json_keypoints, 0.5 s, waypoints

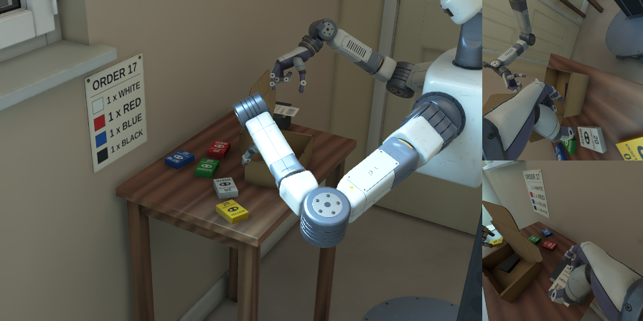R 580 -91 152, -30 56 -77, 88 48 1, 46, tips 15 5 124, 15 88 125, 6 44 74, -10 40 66, -22 39 59. L 477 273 108, 47 -9 -88, 31 95 6, 40, tips 15 -9 124, 15 -84 126, 6 -44 74, -10 -40 66, -21 -39 59. Base. Camera -253 1604 927, 44 -76 -48, -86 -51 2
{"right": {"points": [615.5, -157.7, 244.8, 550.8, -106.3, 151.8, 608.5, -74.9, 152.2], "thumb": [15.2, 5.0, 124.1], "index": [15.4, 87.9, 124.9], "middle": [6.2, 43.6, 74.1], "ring": [-9.7, 40.2, 65.9], "little": [-21.6, 39.0, 59.4]}, "left": {"points": [420.6, 284.2, 213.3, 485.9, 301.1, 109.7, 467.3, 244.7, 105.9], "thumb": [14.9, -9.4, 124.5], "index": [14.7, -84.2, 125.7], "middle": [6.3, -43.6, 74.3], "ring": [-9.6, -40.2, 66.1], "little": [-21.0, -39.4, 59.2]}, "base": [0.0, 0.0, 0.000]}

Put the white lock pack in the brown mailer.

{"right": {"points": [615.8, -157.3, 244.7, 551.0, -106.0, 151.7, 608.8, -74.6, 152.1], "thumb": [15.3, 4.9, 124.1], "index": [15.5, 87.9, 124.9], "middle": [6.3, 43.7, 74.4], "ring": [-9.7, 40.4, 66.2], "little": [-21.2, 39.1, 59.8]}, "left": {"points": [462.6, 372.4, 177.8, 526.9, 363.3, 72.6, 489.9, 317.0, 70.7], "thumb": [14.9, -9.2, 124.5], "index": [14.8, -84.1, 125.7], "middle": [6.3, -43.6, 74.4], "little": [-20.7, -39.4, 58.9]}}
